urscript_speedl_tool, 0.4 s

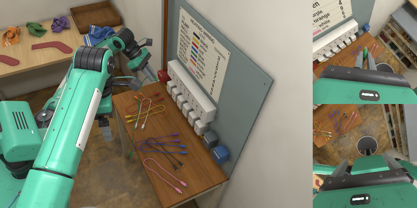R -143 576 457, 0 100 0, 16 0 -99, 110. L -22 765 848, 56 79 -25, -40 -1 -92, 13. Base. Camera 2110, 0 74 67, 100 1 0

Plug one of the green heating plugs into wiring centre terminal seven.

speedl(in_tool([0.001, 0.001, 0.000, 0.00, 0.00, 0.00]), a=5) # right
rq_move(0) # right
speedl(in_tool([-0.028, -0.132, -0.042, -0.19, -0.01, 0.24]), a=5) # left
rq_move(255) # left
set_base([0.000, 0.000, 0.000])
